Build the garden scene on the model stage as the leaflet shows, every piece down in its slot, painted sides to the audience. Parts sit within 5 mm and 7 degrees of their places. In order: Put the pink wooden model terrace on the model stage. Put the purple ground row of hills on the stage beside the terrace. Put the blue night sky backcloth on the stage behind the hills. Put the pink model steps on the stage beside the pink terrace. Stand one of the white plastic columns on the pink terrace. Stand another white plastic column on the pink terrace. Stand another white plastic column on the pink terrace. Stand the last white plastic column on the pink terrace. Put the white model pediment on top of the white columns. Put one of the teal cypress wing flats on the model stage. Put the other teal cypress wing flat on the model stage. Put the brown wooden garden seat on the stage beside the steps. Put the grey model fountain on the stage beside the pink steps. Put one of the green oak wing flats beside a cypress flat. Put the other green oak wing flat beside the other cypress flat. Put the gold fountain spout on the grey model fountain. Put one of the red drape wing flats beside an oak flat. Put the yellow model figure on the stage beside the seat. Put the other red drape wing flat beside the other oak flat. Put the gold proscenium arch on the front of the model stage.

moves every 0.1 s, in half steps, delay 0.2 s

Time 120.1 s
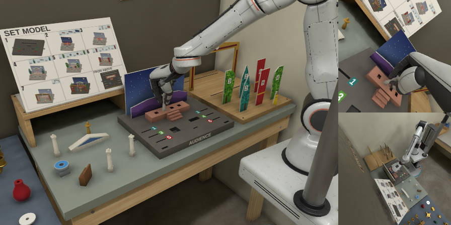C529 R497635522511596527433487573001t521554676i534577678m509577678r486561579l469559572e591516446

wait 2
Rt501504499i499497498m500499499
Rt501500500i500499500m500499500
Rt500499500i500501500m500501500
Rt500498500i500502500m500502500
Rt500498500i500503500m500503500
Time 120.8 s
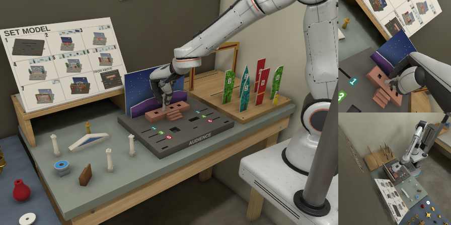C529 R497635522511596527433487573003t521553676i534578679m509577678r486561579l469559572e591516446

Rt500497500i500503500m500503500
Rt500492500i500510500m500510500r500498505l501498505
Rt500487500i500514500m500514500l500498505
Rt501490500r500496506l501498508
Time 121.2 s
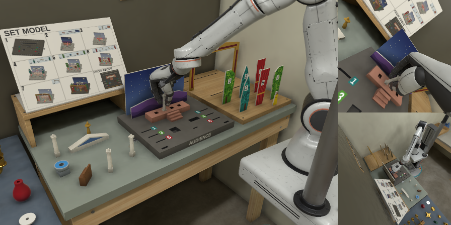C529 R497636522511596527433487573013t521548676i534583678m509583678r486560580l469559573e591516446

Rr500498507l501498506
Rm500502500r500499506l500500504
Rr500501505l500500502
Rr500500503l500500502
